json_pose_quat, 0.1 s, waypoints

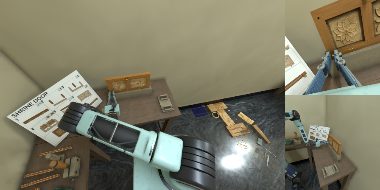R 536 352 88, 98 17 -7, 16 -98 -7, 12. Base. Camera -6 133 794, 60 -2 -80, -3 -100 0
{"arm": {"position": [0.536, 0.352, 0.088], "rotation": [0.082, -0.732, -0.036, -0.676], "gripper": 0.012}, "base": [0.000, 0.000, 0.000]}

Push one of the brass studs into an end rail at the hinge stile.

{"arm": {"position": [0.536, 0.352, 0.087], "gripper": 0.025}}
